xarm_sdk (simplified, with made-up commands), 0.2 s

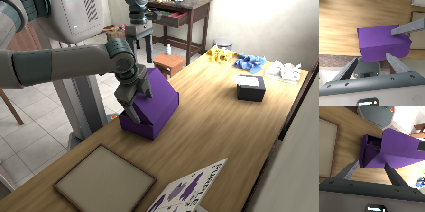R 580 -202 140, -5 34 -94, -11 93 34, 100. L 473 -43 211, 8 -10 -99, 11 -99 11, 111. Base. Camera 950 -649 617, -43 64 -63, 85 53 -4
right.set_servo_cartesian([579.9, -202.2, 140.4, 160.0, -0.3, -173.2])
right.set_gripper_position(666)
left.set_servo_cartesian([473.0, -43.4, 211.1, 173.7, -3.7, 6.8])
left.set_gripper_position(736)
base.move(0.0, 0.0, 0.0)

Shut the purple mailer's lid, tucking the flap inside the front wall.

right.set_servo_cartesian([579.6, -202.6, 139.9, 160.1, -0.3, -173.0])
left.set_servo_cartesian([449.4, -97.1, 194.4, 179.2, -10.5, 6.8])
left.set_gripper_position(789)
